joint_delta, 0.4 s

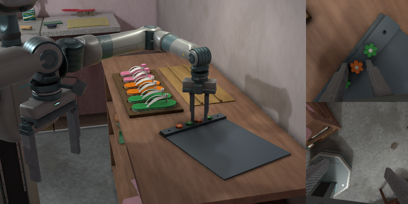R joints 120 56 -96 120 -66 98 -115, 474 -291 250, 0 0 -100, 0 -100 0, 128. L joints 77 79 -80 111 -93 89 -42, 489 507 32, 0 0 -100, 96 28 0, 41. Torso joints 625. Base. Camera 1112 -925 753, -47 80 -38, 87 49 -3

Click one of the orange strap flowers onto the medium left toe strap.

L498500500500500498500460 B500500500
